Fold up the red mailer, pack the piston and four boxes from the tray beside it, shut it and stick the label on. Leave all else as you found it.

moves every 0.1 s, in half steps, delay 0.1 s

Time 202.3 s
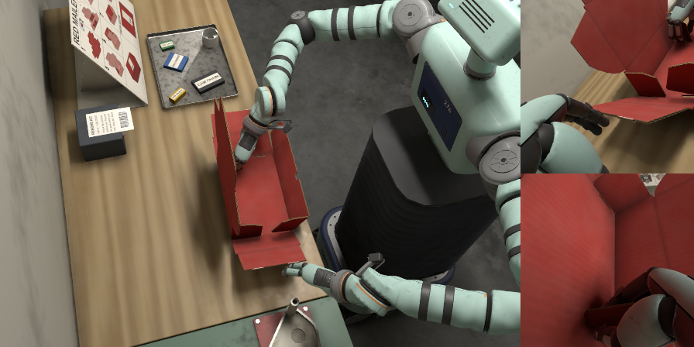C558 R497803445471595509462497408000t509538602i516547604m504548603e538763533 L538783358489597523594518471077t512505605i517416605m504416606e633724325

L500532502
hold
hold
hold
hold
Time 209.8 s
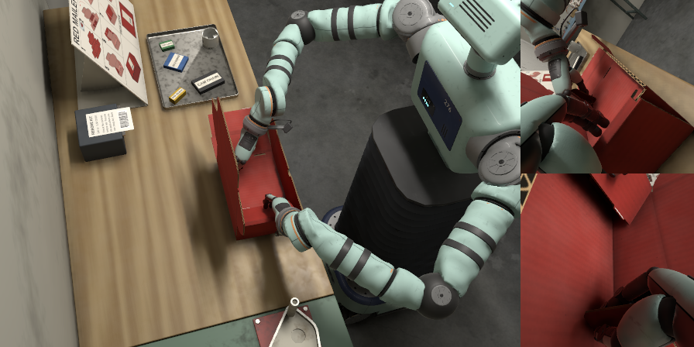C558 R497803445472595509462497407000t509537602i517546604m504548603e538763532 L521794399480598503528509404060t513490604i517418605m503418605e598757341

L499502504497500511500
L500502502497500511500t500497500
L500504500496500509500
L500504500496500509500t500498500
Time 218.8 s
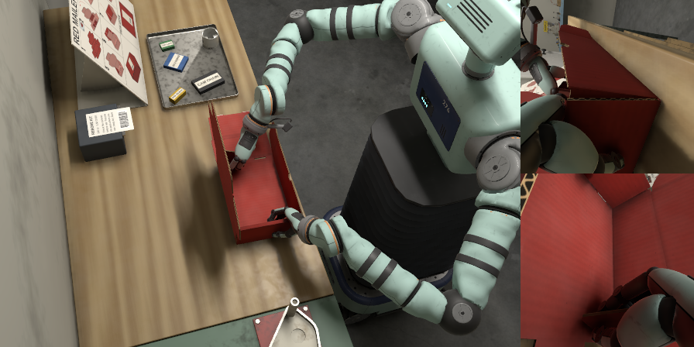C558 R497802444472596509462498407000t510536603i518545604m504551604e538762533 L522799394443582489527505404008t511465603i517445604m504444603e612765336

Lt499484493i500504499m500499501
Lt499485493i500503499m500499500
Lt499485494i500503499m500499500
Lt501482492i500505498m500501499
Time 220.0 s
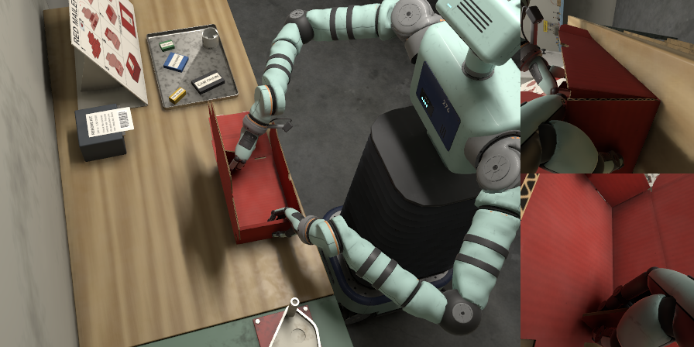C558 R497802444472596509462498407000t510536603i518545604m504551604e538762533 L522799394444582489527505404005t511464604i517447604m504446603e612764336

hold
Li500512495
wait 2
L501502506t501474486i499508497m500502499
L502506510t500478489i499505499m500501500
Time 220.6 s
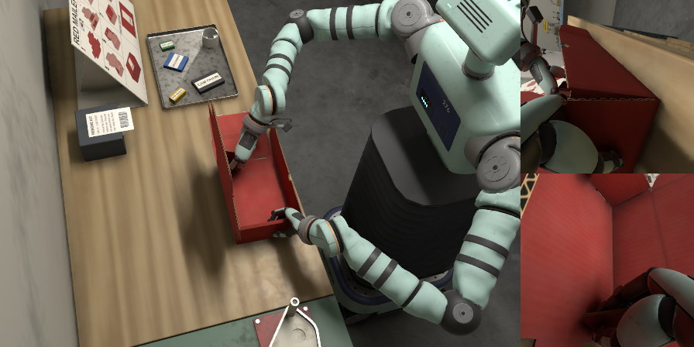C558 R497802444472596509462498407000t510536603i518545604m504551604e538762533 L522799394443581488527505404005t511464604i518448604m504446603e612764336

L502506510t500481490i500503499m500499500
L502506508t500482492i500501500
Rt503507498 Lt500484493
Lm500499501
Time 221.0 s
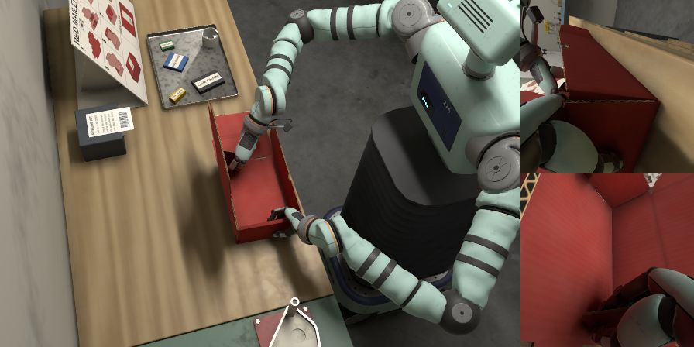C558 R498803444472596509462498407000t510536603i518545604m504551604e538762533 L522800394444582489527506404007t510466604i517447604m504445603e612765336

Lt501480491i500502499
L503502503t503471484i500509497m500503499
L502500501t505467479i500512495m500506497
L502498501t505465479i500514495m500507497
L504496501i500513495
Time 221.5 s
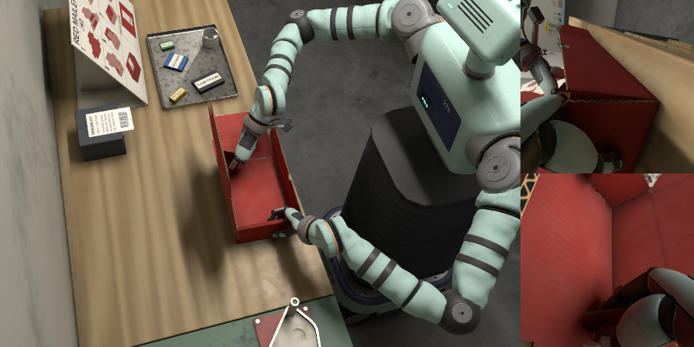C558 R498803444472596509462498407000t511536603i518545604m504551604e538762533 L522800394444582489526506404005t510465604i517448604m504446603e612764336

L504494501
L504494501
L504494501
hold
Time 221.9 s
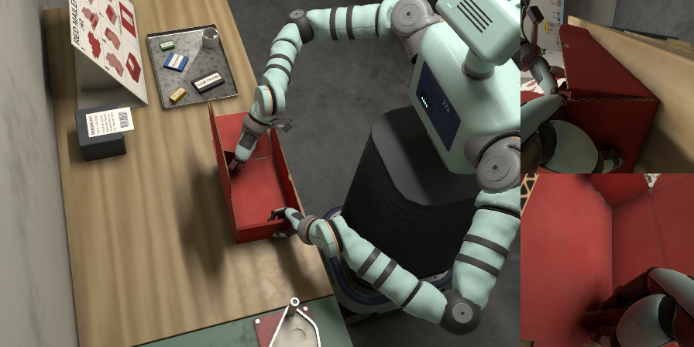C558 R497802444473596509462498407000t511536603i518545604m504551604e538762533 L522799394443582489527505404004t511464604i518448604m504447603e612764336

hold
L503500505t503470482i499511496m500504498
L502506510t501474486i499507498m500503499
L502506510t501477489i499505499m500501500
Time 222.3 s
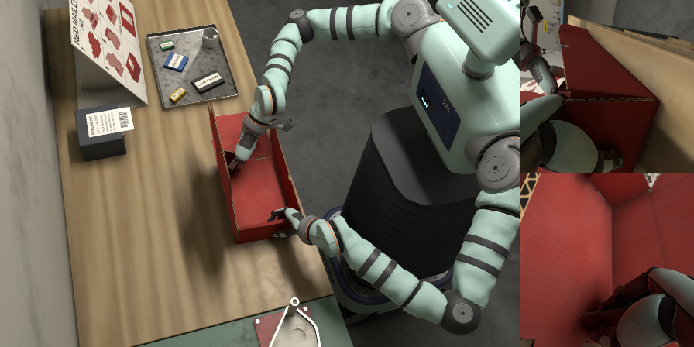C558 R498802444472596509462498407000t511536603i518545604m504551604e538762533 L522799394443581488527505404004t511464604i518448604m504447603e612764336

L502506508t501479490i499503499
Lt501481491i499502499m500500501
Lt501482492i499501500m500499500
Lt501483493i499500500m500499500
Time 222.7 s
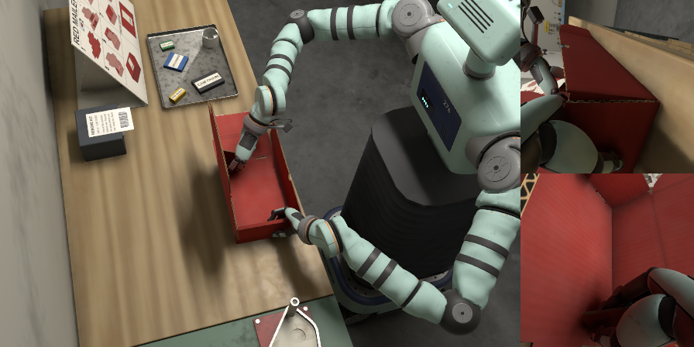C558 R498802444472596509462498407000t511536603i518545604m504550604e538762533 L522800394444582489526506404006t510465604i517448604m504446604e612765336

L501504506t503474487i500506499m500502499
L503502503t506465479i500513495m500506498
L502500501t506465478i500514495
L502498501t506464478m500507498
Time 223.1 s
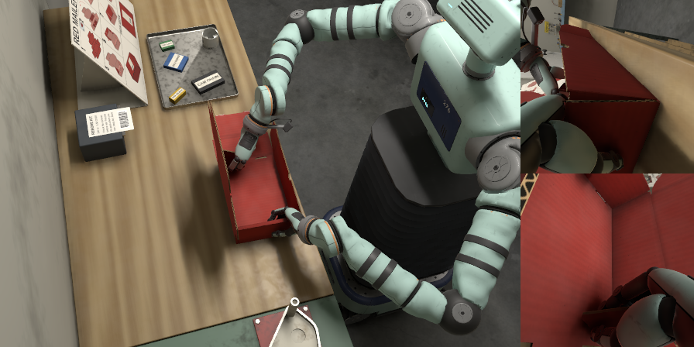C558 R498803444473596509462498407000t511536603i518545604m504550604e538762533 L522799394444582489526506404004t510464604i517448604m504447603e612765336

L502496501
L504494499t505465478m500507497
hold
L502494501
hold
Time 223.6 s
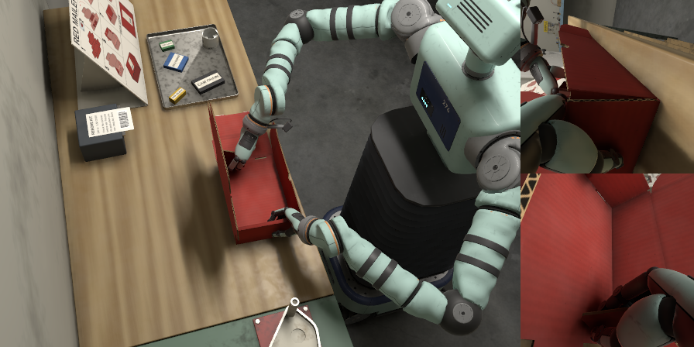C558 R497802444473596509462498407000t511536603i518545604m504550604e538762533 L522799394443582489527505404004t511463604i517448605m503447604e612764336

hold
L503500503
L503504503
L503508503
L503514503
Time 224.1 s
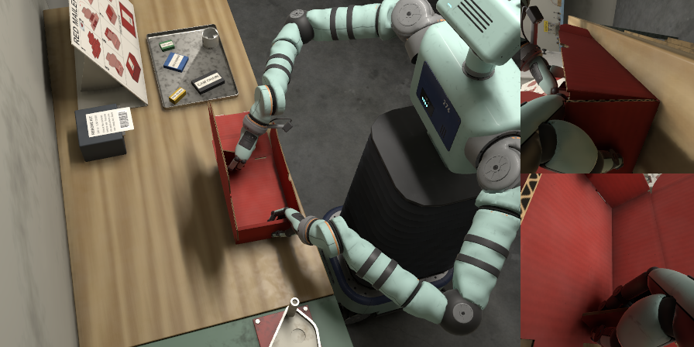C558 R498802444472596509462498407000t511536603i518545604m504551604e538762533 L522799394443582489527505404004t510463604i517448605m503447604e612764336

L503518503
Rt501508497 L503522503t508467480i500517492
hold
hold
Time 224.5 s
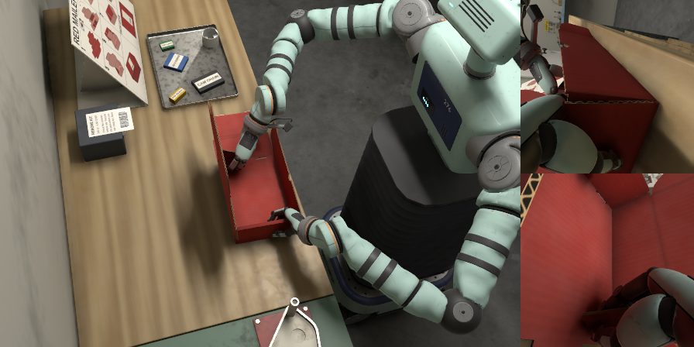C558 R498802445472596509462498407000t511536603i518545604m504550604e538762533 L522800394444582489527506404003t509464604i517449604m503447603e612765336

L503522503t506474487i499512495m501505498
Lt502490497i499504499m500502500
L501524506t500500499i500499500m500499500
L501526506t501501499i500498500m500498500
